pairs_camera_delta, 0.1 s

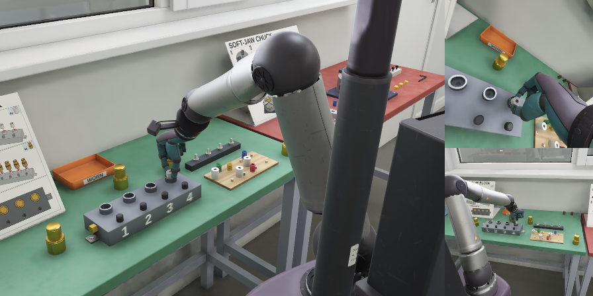R -131 57 1174, -2 90 44, -60 -36 72, 8, tips 16 29 124, 16 60 126, 7 45 65, -10 42 58, -22 41 53. Base. Camera 644, 2 -90 -44

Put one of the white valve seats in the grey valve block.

position x=+0 y=+0 z=+0 rotation rx=+0.0 ry=+0.0 rz=+0.0 grip=-8 thumb thumb_x=+0 thumb_y=+6 thumb_z=-1 index index_x=+1 index_y=-5 index_z=-1 middle middle_x=+0 middle_y=+0 middle_z=+0 ring ring_x=+0 ring_y=+0 ring_z=+0 little little_x=+1 little_y=-1 little_z=+1 | base forward=+0 left=+0 turn_left=+0.0
